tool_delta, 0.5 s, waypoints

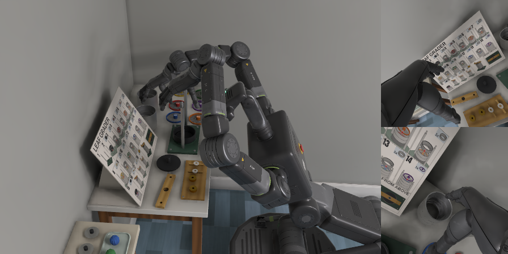R -156 989 1556, -1 100 -3, -100 -1 8, 96, tips 15 -18 119, 21 108 123, 4 112 122, -13 113 118, -27 107 100. L -38 782 1209, 0 100 0, 100 0 -8, 96, tips 15 12 123, 21 -106 124, 4 -106 125, -13 -107 122, -28 -104 102. Base. Camera 1132, 0 59 81, 100 0 0

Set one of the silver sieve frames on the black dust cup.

R354572514501496499500t500500500i500504497m500500500r500499500l499503498 L500500500500500500500 B500500500
